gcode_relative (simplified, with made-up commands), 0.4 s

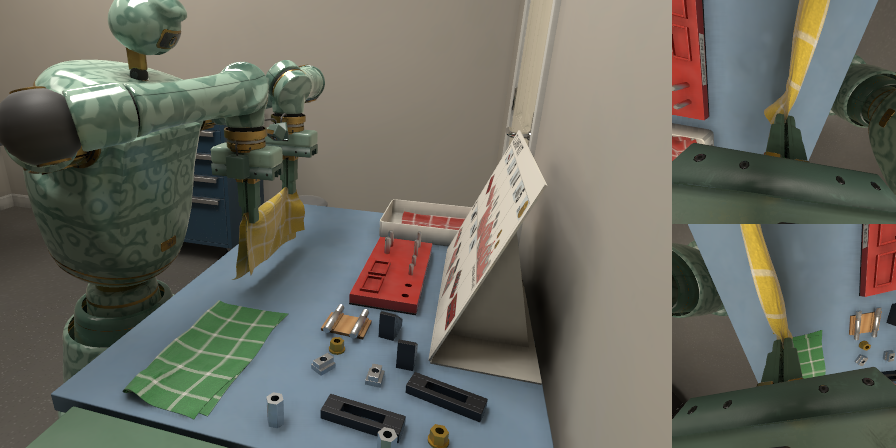R 488 -195 153, 0 1 -100, 100 1 0, 2. L 487 -11 152, -1 0 -100, -100 0 1, 2. Base. Camera 847 -887 430, -26 90 -36, 96 29 2

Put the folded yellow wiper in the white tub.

T1 G91 G1 X1.4 Y0.0 Z36.9 A0.0 B0.0 C0.0 S2.6
T2 G91 G1 X2.7 Y0.0 Z37.3 A0.0 B0.0 C0.0 S0.0
